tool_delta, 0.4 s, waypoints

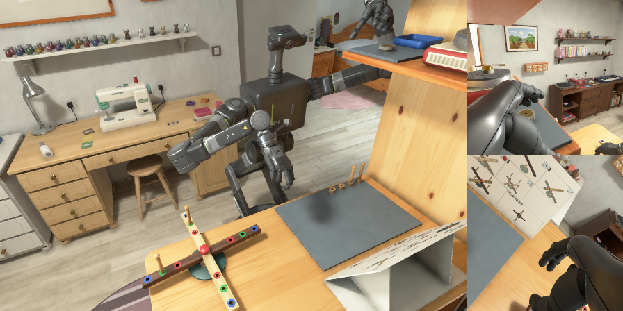R 124 598 720, -3 100 0, 49 1 -87, 43, tips 15 18 124, 24 75 125, 6 76 125, -10 40 66, -21 39 60. L 417 169 952, -58 65 -48, -24 43 87, 96, tips 15 12 123, 21 -106 124, 4 -106 125, -13 -107 122, -28 -104 102. Base. Camera 848, -4 55 83, 100 7 0

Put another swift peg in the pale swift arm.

R656497512499502448499t500500500i500500500m500499500r500500500l500500500 L499500499500500500500 B500500500
